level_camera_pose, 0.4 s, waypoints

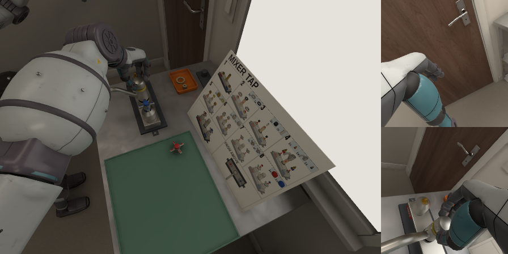R -181 471 480, 0 100 0, 41 0 91, 30, tips 21 32 153, 34 82 155, 9 84 155. L -435 414 995, 0 100 0, -91 0 -41, 119, tips 22 14 152, 30 -130 154, 6 -130 154. Base. Camera 618, 2 85 52, 100 -2 0
R455618370500600500541500591030t500500500i500500500m500500500 L391604499500600500409500459119t500500500i500500500m500500500 B500500500

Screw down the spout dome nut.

R455617370500600500591500542016t502521495i498488497m499490496
